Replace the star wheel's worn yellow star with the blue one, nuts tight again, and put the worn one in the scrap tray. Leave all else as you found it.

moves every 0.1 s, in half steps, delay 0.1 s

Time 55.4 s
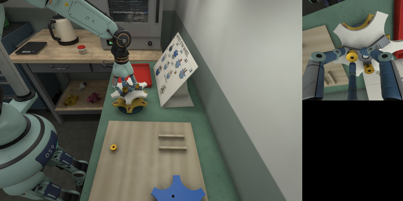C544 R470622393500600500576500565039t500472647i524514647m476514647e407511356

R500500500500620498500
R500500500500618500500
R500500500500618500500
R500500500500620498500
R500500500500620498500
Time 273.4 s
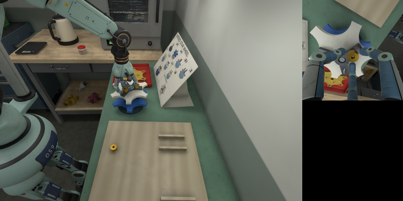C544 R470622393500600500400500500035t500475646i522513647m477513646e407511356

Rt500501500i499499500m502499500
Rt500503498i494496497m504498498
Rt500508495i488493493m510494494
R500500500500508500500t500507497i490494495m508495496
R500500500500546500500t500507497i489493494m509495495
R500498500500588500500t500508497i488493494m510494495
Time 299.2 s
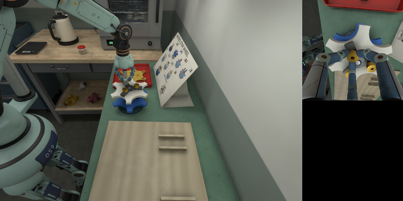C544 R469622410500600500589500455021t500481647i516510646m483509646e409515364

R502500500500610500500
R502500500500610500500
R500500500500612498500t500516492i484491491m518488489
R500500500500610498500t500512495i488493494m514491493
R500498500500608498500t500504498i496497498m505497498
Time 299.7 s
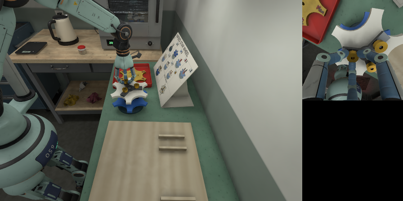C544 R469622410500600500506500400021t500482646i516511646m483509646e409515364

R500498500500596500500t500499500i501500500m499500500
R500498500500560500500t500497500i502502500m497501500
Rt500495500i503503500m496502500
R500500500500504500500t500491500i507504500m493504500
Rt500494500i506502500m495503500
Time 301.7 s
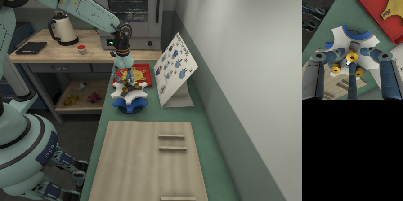C544 R469622410501600500592500540039t500472647i524514646m475514647e409515364

R500500500500380502500
R500500500500380502500
R500500500500382500500
R500500500500380500500
R500500500500380500500
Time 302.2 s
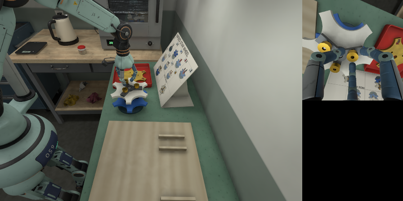C544 R469622410500600500505500600039t500472647i524514646m475514647e409515364

R500500500500380502500
R500500500500378502500
R500500500500380500500
R500500500500380500500
R500500500500382500500
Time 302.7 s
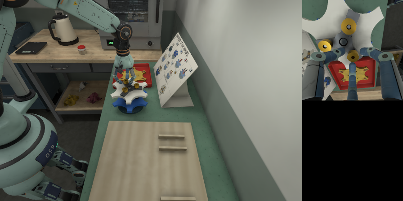C544 R469622410500600500412500547039t500472647i524514646m475514647e409515364

R500500500500388500500t500506500i496497501m506497500
R500500500500430500500t500512500i490494501m511494500
R500500500500476500500t500512500i490494500
Rt500504499i495498498m505497498
Rt500507496i490494494m510494494
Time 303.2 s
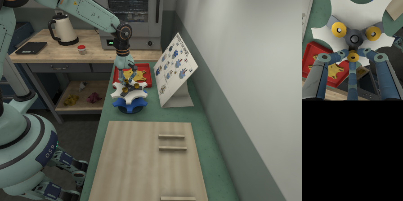C544 R469622410500600500401500484023t500481648i518510648m483510648e409515364

Rt500512493i483490490m517490490
R500500500500508500500t500515493i481489489m520489489
R500498500500546500500t500514493m519490489
R500498500500588500500
R500498500500608500500i481491489
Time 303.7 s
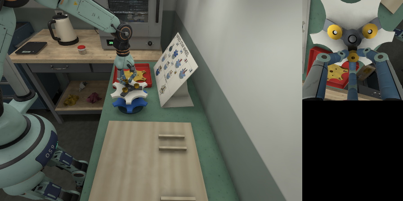C544 R469622410500600500400500508021t500482646i518509646m484509646e409515364

R498498500500610500500
R498498500500610498500
R500498500500612498500
R500498502500612500500
R500498502500612500500
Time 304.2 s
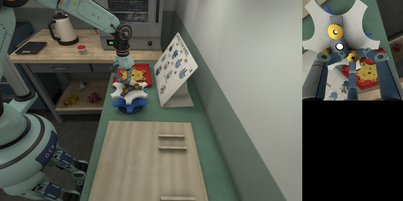C544 R469622410500600500456500590021t500482646i518509646m484509646e409515364

R500498502500610500500
R500498502500610500500i480492490m518490490
R500498502500612498500
R500498502500614498500
R500498502500610500500
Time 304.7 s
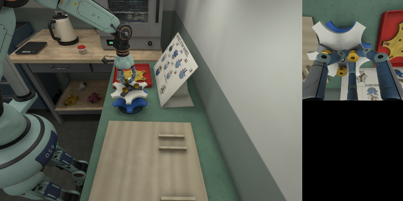C544 R469622409500600500555500584021t500482646i517509646m484508646e409515364

R502498502500612500500
R502498502500612498500
R502498502500612498500
R502498502500612498500
R502498500500612498500
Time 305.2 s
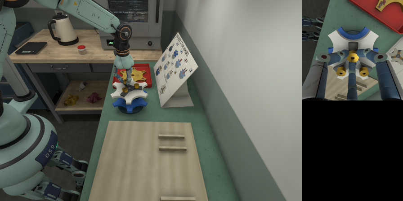C544 R469622410500600500600500495021t500482646i517509646m483508646e409515364

R502498500500610498500i482492491
R502498500500612498500
R502498500500610498500
R502498500500610498500
R502498500500610498500
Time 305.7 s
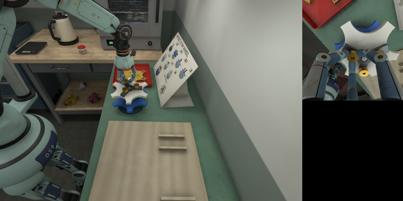C544 R469622410500600500547500412021t500482646i517509646m483508646e409515364

R502498500500612498500t500511495i486493493m515493492
R502498500500606500500t500504499i495498498m505498498
R500498500500598500500t500499500i501500500m499500500
R500498498500560498500t500497500i503501500m497501500
Rt500495500i504502500m496502500
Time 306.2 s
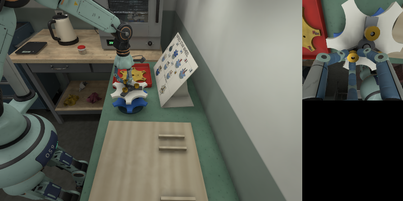C544 R469622410500600500455500410024t500481646i518510647m482510647e409515364

R500500500500504500500t500491500i506504500m493504500
Rm495504500
Rt500496500i503502500m497503500
R500500500500490500500
R498500500500450500500
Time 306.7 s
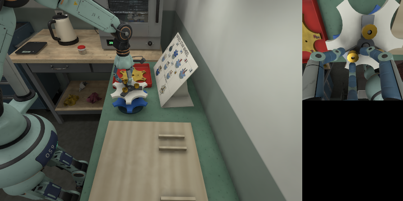C544 R469622410500600500452500412040t500472646i524514647m475514647e409515364

R500500500500406502500
R500500500500384502500
R500500500500380500500
R500500500500378500500
R500500500500380502500
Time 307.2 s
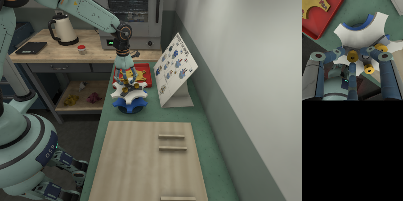C544 R469622410500600500540500408040t500472646i524514647m475514647e409515364

R500500500500380502500
R500500500500380502500
R500500500500380500500
R500500500500380500500
R500500500500380502500
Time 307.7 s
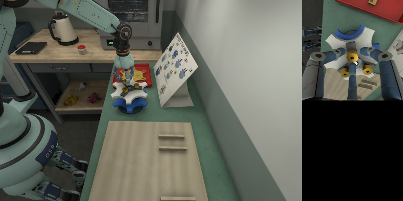C544 R469622410501600500600499497040t500472646i524514647m475514647e409515364

R500500500500380502500
R500500500500380502500
R500500500500380502500
R500500500500380500500
R500500500500380500500
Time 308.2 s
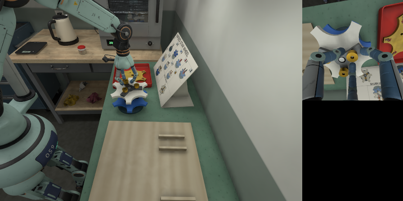C544 R469622410500600500547500588040t500472646i524514647m475514647e409515364

R500500500500378502500
R500500500500380502500
R500500500500380500500
R500500500500380500500
R500500500500380500500
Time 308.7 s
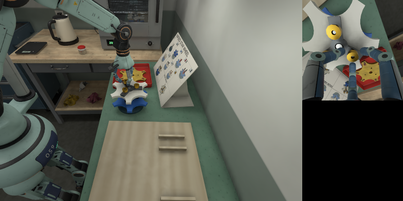C544 R469622410500600500441500581040t500472646i524514647m475514647e409515364

R500500500500382502500
R500500500500382502500
R500500500500388500500t500505500i494497500m506497500
R500500500500428500500t500512500i489494500m511494500
R500500500500474500500m511494500
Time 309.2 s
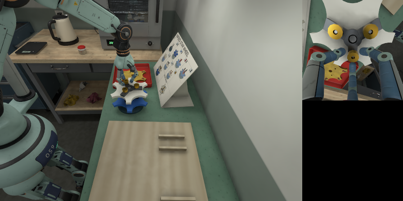C544 R469622410500600500401500489034t500475646i522512647m478513647e409515364

Rt500503499i496498498m505497498
Rt500506496i490494494m509495494
Rt500511494i483490490m516490490
R500500500500508500500t500509496i487492493m513493493
R500498500500546500500m512493494
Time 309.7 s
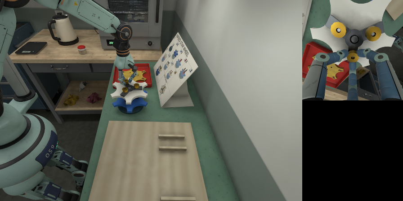C544 R469622410500600500401500485022t500481646i517509646m484510646e409515364

R500498500500588498500
R500498500500608498500t500509496i486493493m512491493
R500498500500610500500t500511495i484493492m514490492
R502498500500612500500t500512495i482492491m516489491
R500498500500612498500t500513494i482491490m517489490
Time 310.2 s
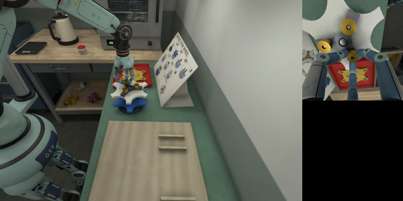C544 R469622410500600500423500564022t500481646i517509646m484510646e409515364

R500498500500612498500
R500498500500610500500m516489490
R500498500500612500500
R500498500500610500500
R500498500500612498500
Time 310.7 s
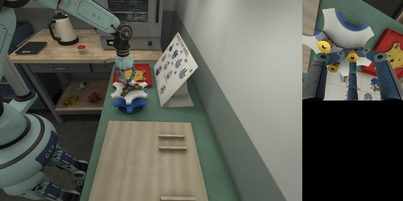C544 R469622410500600500516500599021t500481646i517509646m484510646e409515364

R500498500500612498500
R500498500500612500500
R500498500500610500500
R500498500500612498500
R500498500500610498500
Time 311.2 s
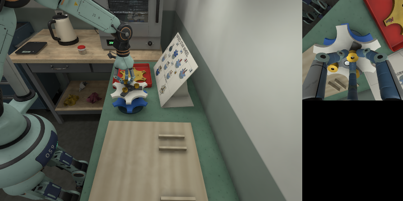C544 R469622410500600500593500536021t500481646i516508646m484510646e409515364

R500498500500612498500
R500498502500610500500
R500498502500612500500
R500498500500612498500m516488490
R500498500500610498500
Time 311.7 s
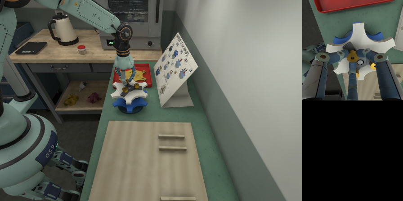C544 R469622410500600500578500438021t500481646i516509646m484509646e409515364

R500498500500612498500
R500498500500612500500
R500498502500610500500t500510495i487493493m512491493
R500498502500608498500t500503499i495498498m504497498
R500498500500598498500t500499500i501500500m499500500
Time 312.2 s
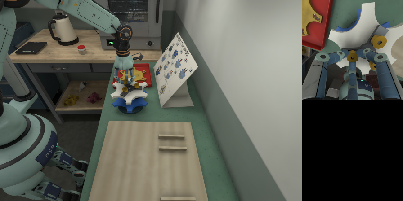C544 R469623410500600500487500401022t500481646i516509646m483509646e409515364

R500498500500562500500t500497500i503501500m498501500
Rt500495500i504502500m496502500
Rt500493500i506504500m494503500
hold
hold
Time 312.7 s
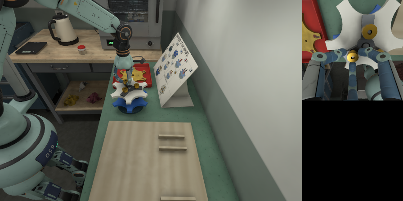C544 R469622410500600500452500412034t500474646i522512646m478513646e409515364

R500500500500450500500
R500500500500400500500t500500501
R500500500500382500500
R500500500500382500500
R500500500500382502500
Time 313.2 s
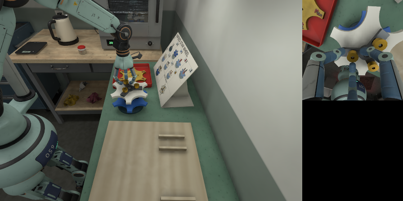C544 R469622410500600500519500402039t500472647i524514646m476514647e409515364

R500500500500380502500
R500500500500380500500
R500500500500380500500
R500500500500378502500
R500500500500380502500
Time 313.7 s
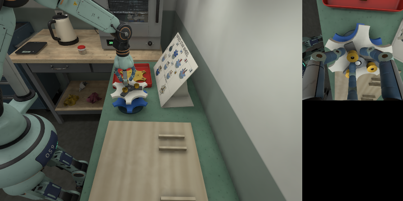C544 R469622410500600500597500475039t500473647i524514646m476514647e409515364

R500500500500382500500
R500500500500380500500
R500500500500380502500
R502500500500380502500
R500500500500382500500
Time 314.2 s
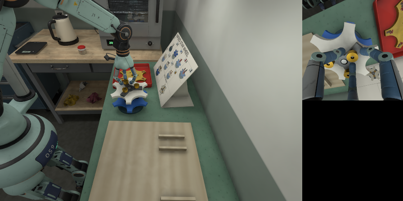C544 R469622410500600500566500575039t500473647i524514646m476514647e409515364

R500500500500378500500
R500500500500380500500
R500500500500382502500
R500500500500380502500
R500500500500382500500
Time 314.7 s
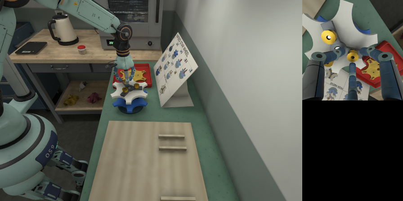C544 R469622410500600500460500592039t500473647i524514646m476514647e409515364

R500500500500380500500
R500500500500380500500
R500500500500382500500
R500500500500390500500t500507500i495498500m505497500
R500500500500430500500t500512500i490495500m511494500
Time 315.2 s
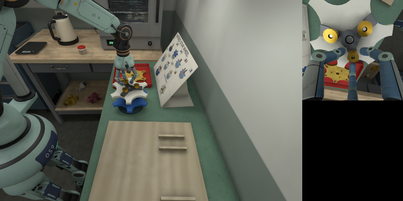C544 R469622410500600500400500505039t500473647i524514646m476514647e409515364

Ri490494500
Ri496497500m505497500
R500500500500508500500t500505497i495497497m506497497
R500502500500548500500t500514492i484490490m516491490
R500502500500592500500t500521488i475486483m525486483
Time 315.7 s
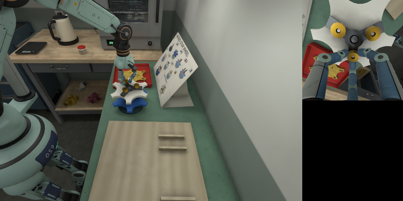C544 R469622410500600500400500490023t500482647i518510647m483510647e409515364

R500500500500614500500t500523487i472484481m526484481
R498498500500616500500t500523487i472484481m526484481
R498498500500618498500
R498498500500618498500m526484482
R498498502500618500500
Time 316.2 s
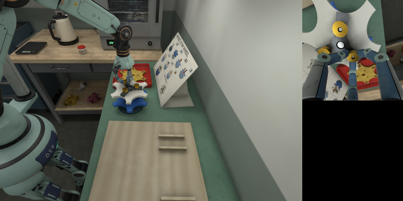C544 R469623410501600500442500582020t500483646i517510646m485509646e409515364

R500498502500616500500
R500498502500618500500
R500498502500618498500
R500498502500618498500
R500498502500616498500
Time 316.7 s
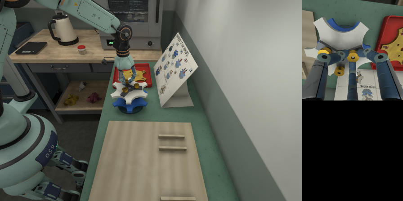C544 R469623409500600500546500589020t500482646i517510646m485509646e409515364

R500498502500618498500
R502498502502618498500
R502498502502618498500
R502498502500616500500
R502498502500618500500i473482481
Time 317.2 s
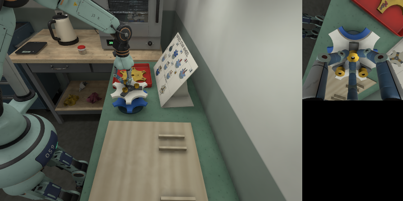C544 R469623409500600500600500499020t500483646i517510646m484509646e409515364

R502498502500616498500
R502498502500618498500
R502498502500618498500
R502498500500618498500
R502498500500616498500t500518491i479486487m520488487
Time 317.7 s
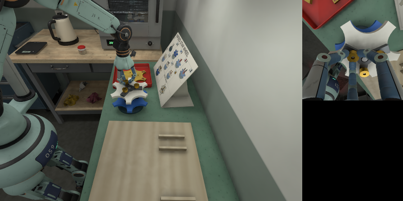C544 R469623410500600500546500411020t500483646i517510646m484509646e409515364

R502498500500614500500t500506498i492495497m507495497
R502498500500604500500t500499500i501501500m499500500
R502498500500564500500t500497500i502502500m497501500
R502500500500522500500t500496499i503503499m496501499
Rt500491499i507505499m493502499
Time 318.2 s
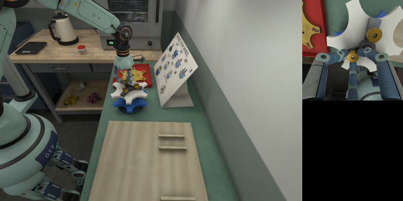C544 R469622410500600500468500405025t500480647i519510646m483512647e409515364

R500500500t500493500i505503500m492503500
Rm495502501
R500496500m498501501
R500480500
R498460498m501500500
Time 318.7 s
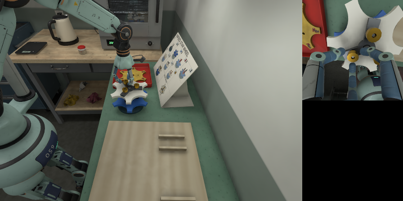C544 R469622410500600500466500406040t500472646i524514646m475514647e409515364

R498440496
R497432490t500494500i506503501m495503500
R494438467t500482500i516509501m485509500
R490448445498500500500t500471500i525514500m475515500
R488462426t500465500i531518500m469518500
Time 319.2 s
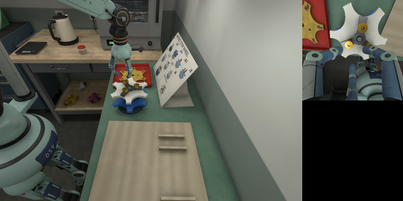C544 R468606405500600501467501406061t500460647i533519647m467519647e404510359

R485472416t500463499i533519499m467519499
R485478414t500475500i524514499
R484478412
R484480414m496502499
R485480420t500499500
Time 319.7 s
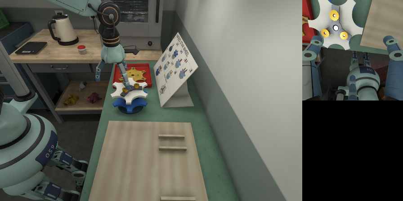C544 R464599382501600501466501406142t500418647i571541647m430540647e393503346

R489484436t500500499
R493490455
R496496477
hold
hold
